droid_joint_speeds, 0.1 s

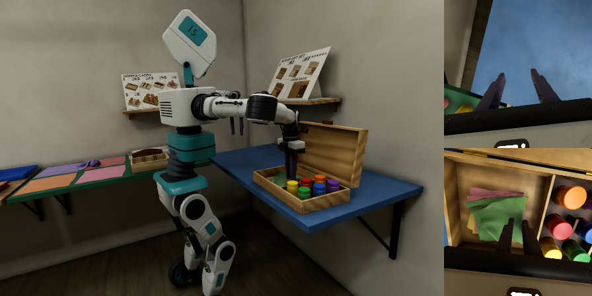R joints 78 94 -92 123 -97 78 -138, 314 -424 857, 0 -1 -100, -20 -98 1, 20. L joints 107 42 -107 95 -78 83 -108, 488 217 953, 0 0 -100, 36 -93 0, 60. Torso joints 355. Base. Camera -408 -1080 1234, 49 84 -23, 85 -52 -8

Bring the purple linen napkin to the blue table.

[0.00, 0.05, 0.02, -0.06, 0.03, 0.00, -0.11, 0.85, 0.00, 0.00, 0.00, 0.00, 0.00, 0.00, 0.00, 0.53, 0.000, 0.000, 0.000, 0.00]
